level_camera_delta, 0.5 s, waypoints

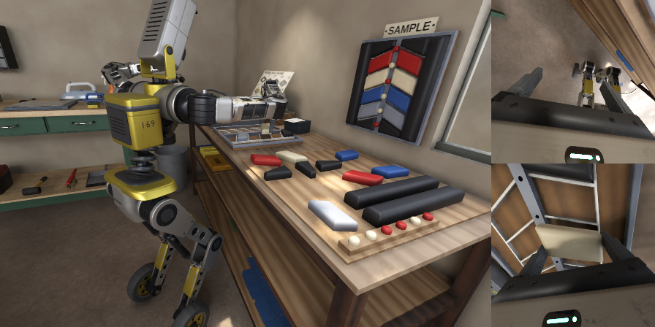R 121 292 1203, -2 100 7, 38 7 -92, 99. L -380 206 1253, 0 100 0, 79 0 -61, 110. Base. Camera 364, 1 39 92, 100 -3 0

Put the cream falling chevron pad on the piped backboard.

R500526500500500500490 L500500500 B500500500
